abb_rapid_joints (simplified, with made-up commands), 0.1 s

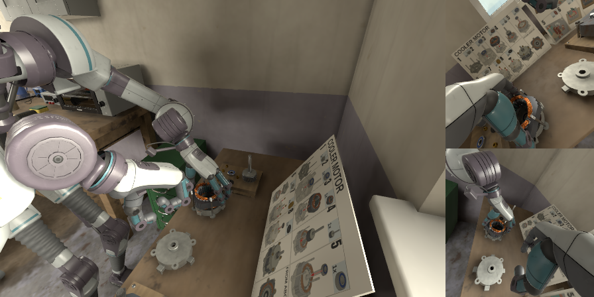R joints 76 54 -52 127 69 -69 9, 593 -107 195, 0 0 -100, 58 82 0, 21, tips 24 29 134, 25 87 136, 8 54 93. L joints 56 44 -50 129 23 -85 49, 592 113 64, 2 5 -100, -98 21 -1, 108, tips 22 5 154, 30 -124 155, 6 -123 155. Torso joints 458. Base. Camera 811 -359 535, -27 82 -51, 96 28 -4
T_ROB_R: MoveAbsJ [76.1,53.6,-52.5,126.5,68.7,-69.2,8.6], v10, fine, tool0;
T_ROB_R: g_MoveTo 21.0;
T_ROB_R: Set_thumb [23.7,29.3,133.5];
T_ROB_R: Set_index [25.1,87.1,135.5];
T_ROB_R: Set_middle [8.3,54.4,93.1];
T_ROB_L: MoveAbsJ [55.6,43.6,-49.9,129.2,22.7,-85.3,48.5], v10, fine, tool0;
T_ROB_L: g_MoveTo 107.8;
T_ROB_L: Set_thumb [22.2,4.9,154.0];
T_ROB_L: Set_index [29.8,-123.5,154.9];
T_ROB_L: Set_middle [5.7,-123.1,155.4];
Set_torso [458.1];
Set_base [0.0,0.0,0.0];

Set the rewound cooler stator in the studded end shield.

T_ROB_R: MoveAbsJ [76.1,53.6,-52.4,126.7,68.7,-69.3,8.7], v10, fine, tool0;
T_ROB_R: g_MoveTo 21.2;
T_ROB_R: Set_thumb [23.7,28.8,133.4];
T_ROB_R: Set_index [24.9,86.6,134.9];
T_ROB_R: Set_middle [8.1,54.4,92.9];
T_ROB_L: MoveAbsJ [55.5,43.7,-50.1,129.2,22.3,-85.0,48.7], v20, fine, tool0;
T_ROB_L: g_MoveTo 93.1;
T_ROB_L: Set_thumb [21.9,-26.1,156.1];
T_ROB_L: Set_index [27.4,-99.6,157.9];
T_ROB_L: Set_middle [7.5,-114.2,155.8];
Set_base [0.1,-0.1,0.0];
